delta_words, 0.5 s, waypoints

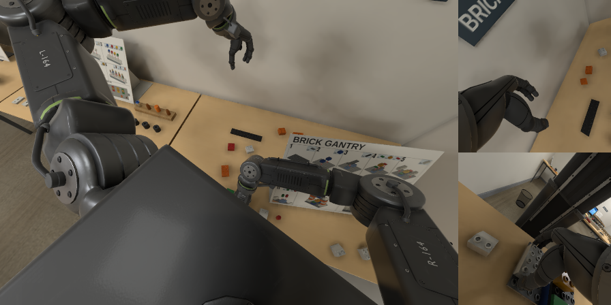R 48 611 88, 0 100 -1, -41 -1 -91, 65, tips 12 0 104, 20 77 105, 5 77 105, -9 36 47, -18 35 43. L 34 290 485, 0 100 0, -74 0 -67, 45, tips 12 -10 104, 20 -68 105, 5 -68 105, -8 -34 55, -18 -33 50. Base. Camera 1416, 0 88 48, 100 0 0

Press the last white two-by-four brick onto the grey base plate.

R up 25 open 11t500495500i500507500m500507500r500498506l501498505 L down 1 open 1t500500500i500500500m500500500l501500500 B500500500
